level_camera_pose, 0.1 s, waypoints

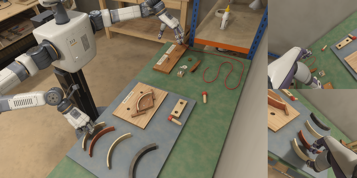R -302 753 512, 0 100 0, 85 -1 -53, 26, tips 15 26 124, 24 67 125, 6 68 125, -10 40 66, -21 39 60. L 136 533 891, 0 100 0, -84 0 54, 96, tips 15 12 123, 21 -106 124, 4 -106 125, -13 -107 122, -28 -104 102. Base. Camera 831, -7 70 71, 99 10 0
R424688378500600500585499447026t500500500i500500500m500500500r500500500l500500500 L534633473500600500416500554096t500500500i500500500m500500500r500500500l500500500 B500500500

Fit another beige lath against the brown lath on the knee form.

R424689378501600499585499447025t500502500i500498500m500498500r500501500l500501500
